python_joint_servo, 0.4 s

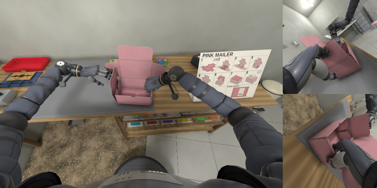R joints 49 35 -55 101 65 -63 -55, 556 -79 66, 46 -5 -89, -9 99 -10, 3, tips 15 40 124, 21 60 124, 4 57 124, -13 54 120, -28 57 110. L joints 51 45 -47 69 134 -76 -87, 567 192 139, 5 -60 -80, 3 80 -60, 65, tips 15 -7 125, 21 -86 125, 4 -87 125, -12 -88 122, -28 -90 109. Torso joints 635. Base. Head -2 52. Camera 124 -1 579, 62 -2 -79, -3 -100 0
right.servo_j([0.852, 0.614, -0.965, 1.757, 1.140, -1.100, -0.960])
right.gripper.move(0.003)
right.move_thumb(0.015, 0.040, 0.124)
right.move_index(0.021, 0.060, 0.124)
right.move_middle(0.004, 0.057, 0.124)
right.move_ring(-0.013, 0.054, 0.120)
right.move_little(-0.028, 0.057, 0.110)
left.servo_j([0.896, 0.781, -0.825, 1.202, 2.330, -1.330, -1.521])
left.gripper.move(0.065)
left.move_thumb(0.015, -0.007, 0.125)
left.move_index(0.021, -0.086, 0.125)
left.move_middle(0.004, -0.087, 0.125)
left.move_ring(-0.012, -0.088, 0.122)
left.move_little(-0.028, -0.090, 0.109)
torso.move(0.635)
base.move(0.000, 0.000, 0.000)
head.move(-0.029, 0.909)

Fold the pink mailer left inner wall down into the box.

right.servo_j([0.850, 0.615, -0.965, 1.752, 1.146, -1.099, -0.968])
right.gripper.move(0.000)
right.move_thumb(0.015, 0.071, 0.108)
right.move_index(0.020, 0.044, 0.117)
right.move_middle(0.005, 0.046, 0.119)
right.move_ring(-0.012, 0.052, 0.119)
left.servo_j([0.841, 0.737, -0.841, 1.311, 2.278, -1.165, -1.582])
left.gripper.move(0.060)
left.move_thumb(0.015, -0.010, 0.124)
left.move_index(0.021, -0.085, 0.125)
left.move_middle(0.004, -0.083, 0.125)
left.move_ring(-0.012, -0.084, 0.122)
left.move_little(-0.028, -0.086, 0.110)
